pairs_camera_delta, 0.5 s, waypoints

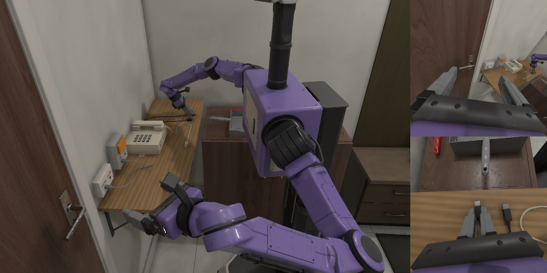R -87 -138 1746, 60 65 47, 8 54 -84, 14. L -120 134 631, -73 -7 68, 63 -47 62, 94. Base. Camera 839, -4 -84 -54

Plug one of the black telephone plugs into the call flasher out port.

R: position x=-12 y=-20 z=-13 rotation rx=-0.3 ry=-0.5 rz=-0.3 grip=-14 | L: position x=+0 y=+0 z=+0 | base forward=+1 left=+0 turn_left=+0.0
